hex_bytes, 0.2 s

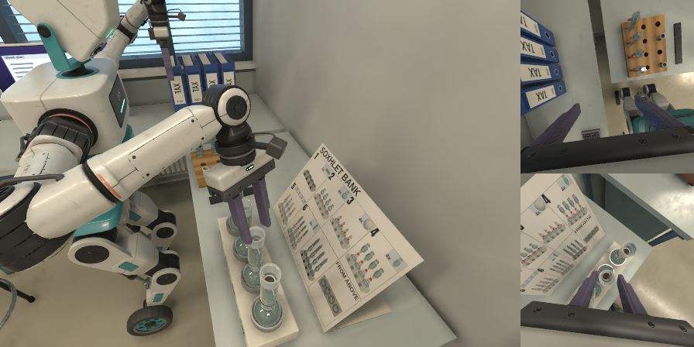R -1 410 318, 19 97 -17, -67 0 -74, 48. L -368 319 1041, 0 100 0, 32 0 -95, 128. Base. Camera 672, 1 63 77, 100 -2 0

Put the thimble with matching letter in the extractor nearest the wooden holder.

7E07D07AB800800800A0B800800800800800800000800800800
